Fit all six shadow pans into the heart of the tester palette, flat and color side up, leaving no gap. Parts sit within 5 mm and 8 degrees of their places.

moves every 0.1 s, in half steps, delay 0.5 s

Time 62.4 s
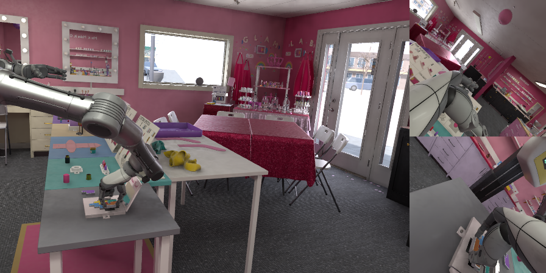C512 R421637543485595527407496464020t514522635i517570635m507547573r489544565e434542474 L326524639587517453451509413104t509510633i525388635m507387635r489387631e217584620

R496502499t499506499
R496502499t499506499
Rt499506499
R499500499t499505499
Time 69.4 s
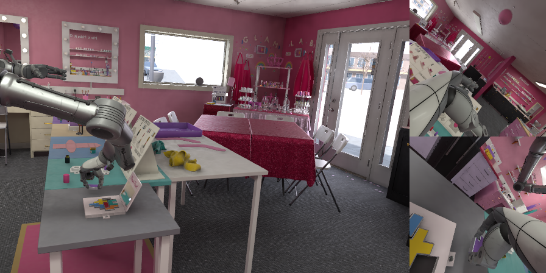C512 R392634581502594533401497514021t514520634i517567636m507547573r489544565e431546491 L326524639587517453451509413104t509510633i525388635m507387635r489387631e217584620

R514490494501582499500m500501498e485412586
R518494493500584497500t501510498e485462561
R521498490500582497500e492516526
R521500487499582496500e499556499
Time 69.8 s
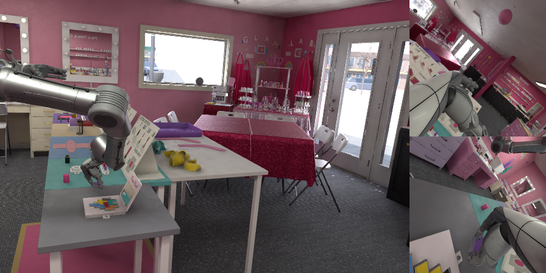C512 R396631579521594525431496572020t514521634i517567636m507548571r489545564e434531490 L326524639587517453451509413104t509510633i525388635m507387635r489387631e217584620

R521500487499582496500
R521504487499582496500
R520502494499582496500e481538545
R520504494499582496500e478536548
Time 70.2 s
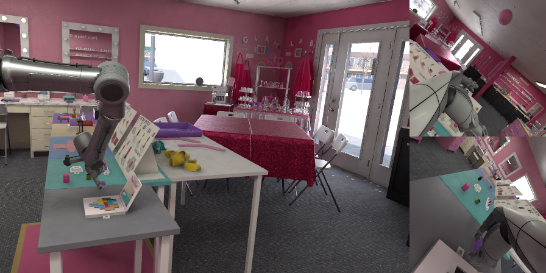C512 R400630578531595509485496599021t514521634i517567636m507549570r489546562e432522501 L326524639587517453451509413104t509510633i525388635m507387635r489387631e217584619

R520504494500582497500e475536548
R520508491500580497500e475540543
R520510491497576497500e475536540
R518510493497566497500e476526538
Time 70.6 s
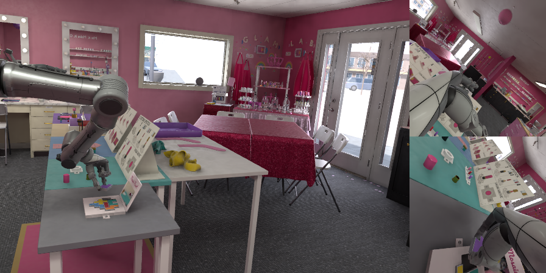C512 R405631575531594488543498590021t514521634i517568636m507549570r489546562e430532504 L326524639587517453451509413104t509510633i525388635m507387635r489387631e217584620

R514510494499554499500e479520533
R508512494500534497500e486516520
R506514494500518497500
R504510496t501508499i501491497
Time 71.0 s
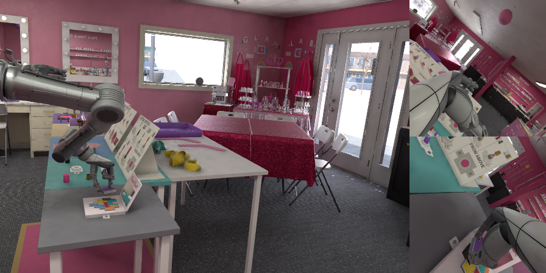C512 R409633573521594474582498558021t514521634i517568636m507549570r489546562e425539512 L326524639587517453451509413104t509510633i525388635m507387635r489387631e217584620

Rt501506500i501492498m500499501r500500501
R500500497i501493498m500499502
R499500499t501507499r500499502
Rt501508499m500500502
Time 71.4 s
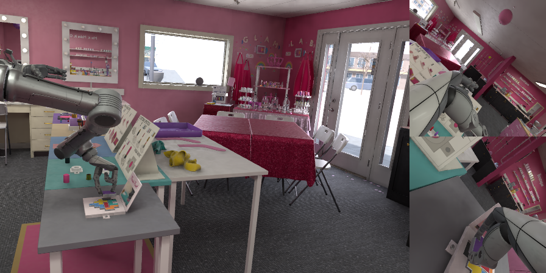C512 R411636572514594469595497532021t514521634i517568636m507549570r489546562e422543516 L326524639587517453451509413104t509510633i525388635m507387635r489387631e217584620

hold
hold
hold
hold
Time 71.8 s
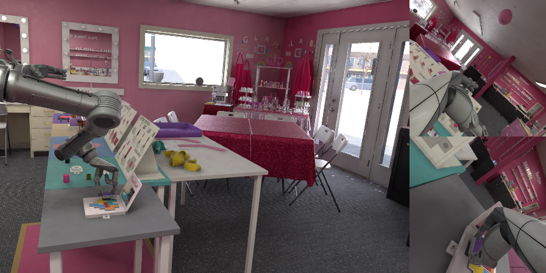C512 R411637573514594469595497532021t514520634i517567636m507547572r489545564e422544516 L326524639587517453451509413104t509510633i525388635m507387635r489387631e217584620

R501498496
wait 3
R500502494497500500500
R500506492494500497500
hold
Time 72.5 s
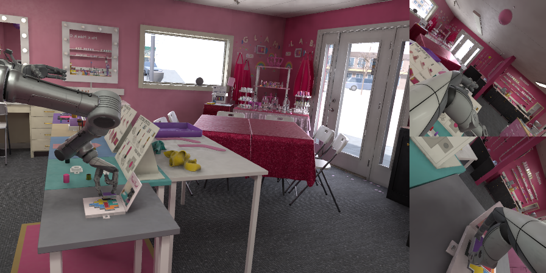C512 R411637572514594469595497532021t514520634i517567636m507548573r489545564e422544516 L326524639587517453451509413104t509510633i525388635m507387635r489387631e217584620

hold
hold
hold
hold
hold
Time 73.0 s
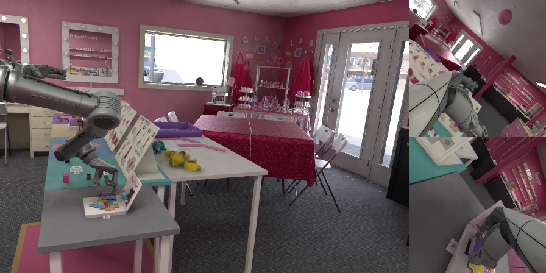C512 R411637571515593466595496532021t514520634i517567636m507548573r489545564e422544517 L326524639587517453451509413104t509510633i525388635m507387635r489387631e217584620

R500500500
R500500503
R500502503
R500502500501500499500
R500504497
hold
R500502494
R499502493
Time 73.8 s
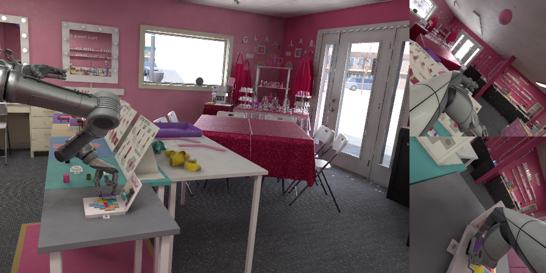C512 R411638572515593466595496533021t514520634i517567636m507548573r489545564e421545518 L326524639587517453451509413104t509510633i525388635m507387635r489387631e217584620

hold
R499500496
R499502496
hold
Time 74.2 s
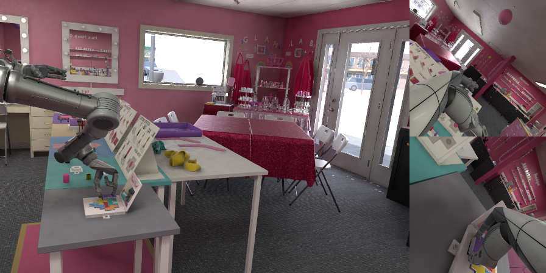C512 R411639572516593466594496532021t514520634i517567636m507548573r489545564e421545517 L326524639587517453451509413104t509510633i525388635m507387635r489387631e217584620

hold
hold
hold
R501502499i501492498
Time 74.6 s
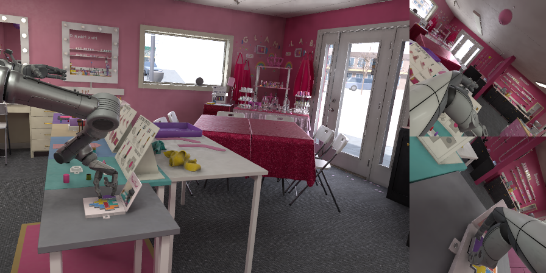C512 R411639572516593467594496532021t514520634i517567636m507548573r489545564e421546517 L326524639587517453451509413104t509510633i525388635m507387635r489387631e217584620

Rt501509499
Ri501491498m500500499r500500499
Rt502510498i501490497m500500498r500501499
Rr500501498
Rm499500498
Rt501508499i501494498m500500499
Rt500503500i500498500m500500501r500500501
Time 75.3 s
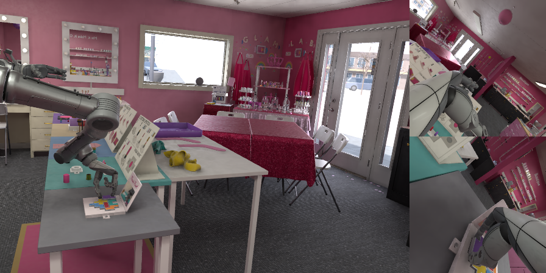C512 R411639572515593466594496533021t514520634i517567636m507548572r489545564e421546517 L326524639587517453451509413104t509510633i525388635m507387635r489387631e217584620

Rt500500501i500501500
Rt500499500m500500501
Ri500500499
Rt500498500i500501500
Rt499496500i499503500
Rt499493500i500508500m500500502r500499502
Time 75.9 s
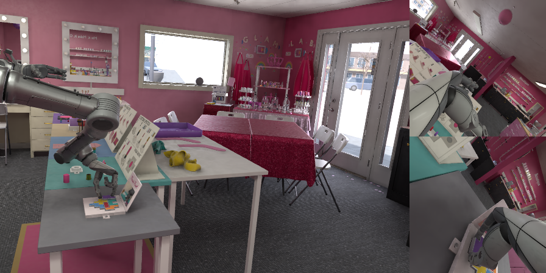C512 R411639572516593466594496533022t513520634i516568636m507548571r489546563e421546517 L326524639587517453451509413104t509510633i525388635m507387635r489387631e217584620

Rt499492500i500510500m500498504r500498505
Rm500498504r500499505
Rm499500506r500499505
hold
